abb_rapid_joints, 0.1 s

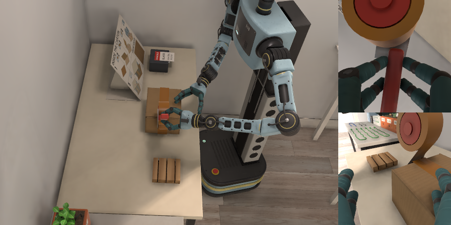R joints -10 17 -51 103 -41 -11 134, 376 95 154, 69 68 -25, 71 -71 2, 112, tips 19 -66 131, 19 66 131, -19 66 131, -19 -66 131. L joints 4 70 -33 112 10 0 5, 532 239 265, 80 -52 -30, 21 70 -68, 15, tips 18 16 130, 19 -15 131, -19 -18 131, -19 13 129. Torso joints 812. Base. Camera 850 1288 1609, -19 -61 -77, -97 24 6
T_ROB_R: MoveAbsJ [-9.6,16.9,-51.4,102.7,-41.1,-11.4,134.3], vmax, fine, tool0;
T_ROB_R: g_MoveTo 111.7;
T_ROB_R: Set_thumb [18.8,-66.3,131.2];
T_ROB_R: Set_index [18.6,66.2,131.1];
T_ROB_R: Set_middle [-18.6,66.5,131.0];
T_ROB_R: Set_ring [-18.6,-66.1,130.9];
T_ROB_L: MoveAbsJ [4.0,70.2,-33.0,112.0,9.8,-0.2,5.3], vmax, fine, tool0;
T_ROB_L: g_MoveTo 15.0;
T_ROB_L: Set_thumb [17.7,16.1,130.1];
T_ROB_L: Set_index [18.6,-15.1,131.0];
T_ROB_L: Set_middle [-18.6,-18.2,131.1];
T_ROB_L: Set_ring [-18.6,13.0,128.9];
Set_torso [811.7];
Set_base [0.0,0.0,0.0];

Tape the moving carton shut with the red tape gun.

T_ROB_R: MoveAbsJ [-9.3,17.0,-51.4,102.3,-40.3,-11.0,134.9], vmax, fine, tool0;
T_ROB_R: Set_thumb [18.7,-66.0,131.2];
T_ROB_R: Set_index [18.6,65.8,130.8];
T_ROB_R: Set_middle [-18.6,62.0,132.7];
T_ROB_R: Set_ring [-18.6,-65.8,131.1];
T_ROB_L: MoveAbsJ [3.4,69.8,-32.4,112.1,10.1,0.2,5.7], vmax, fine, tool0;
T_ROB_L: g_MoveTo 0.2;
T_ROB_L: Set_thumb [18.7,-10.4,117.0];
T_ROB_L: Set_index [19.6,23.7,104.0];
T_ROB_L: Set_middle [-17.6,23.2,103.1];
T_ROB_L: Set_ring [-17.6,-22.0,104.9];
Set_base [0.1,0.0,0.0];
